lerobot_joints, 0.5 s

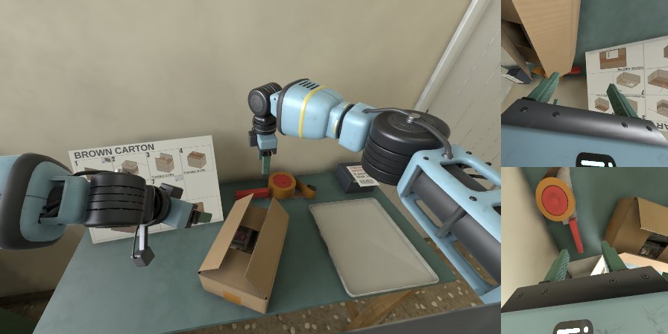R joints 101 11 -96 49 94 -86 -53, 609 -128 208, 1 -1 -100, -100 0 -1, 60. L joints 109 40 -106 128 55 -61 70, 436 87 224, 50 -29 -81, 48 88 -1, 90. Torso joints 506. Base. Head -9 40. Camera 110 -12 621, 76 -11 -64, -15 -99 0
{"right_j1.pos": 101.4, "right_j2.pos": 11.4, "right_j3.pos": -95.9, "right_j4.pos": 48.7, "right_j5.pos": 94.1, "right_j6.pos": -86.3, "right_j7.pos": -53.1, "right_grip.pos": 54, "left_j1.pos": 108.5, "left_j2.pos": 40.2, "left_j3.pos": -106.1, "left_j4.pos": 127.6, "left_j5.pos": 54.7, "left_j6.pos": -61.0, "left_j7.pos": 70.4, "left_grip.pos": 81, "t1.pos": 506.5, "forward.pos": 0.0, "left.pos": 0.0, "turn_left.pos": 0.0, "pan.pos": -8.5, "tilt.pos": 40.1}

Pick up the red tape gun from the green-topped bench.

{"right_j1.pos": 101.9, "right_j2.pos": 12.8, "right_j3.pos": -95.9, "right_j4.pos": 52.2, "right_j5.pos": 93.9, "right_j6.pos": -86.3, "right_j7.pos": -51.1, "right_grip.pos": 54, "left_j1.pos": 108.7, "left_j2.pos": 40.7, "left_j3.pos": -106.0, "left_j4.pos": 129.1, "left_j5.pos": 54.1, "left_j6.pos": -61.6, "left_j7.pos": 71.2, "left_grip.pos": 81, "t1.pos": 506.6, "forward.pos": 43.1, "left.pos": -6.9, "turn_left.pos": 0.1, "pan.pos": -8.5, "tilt.pos": 40.1}
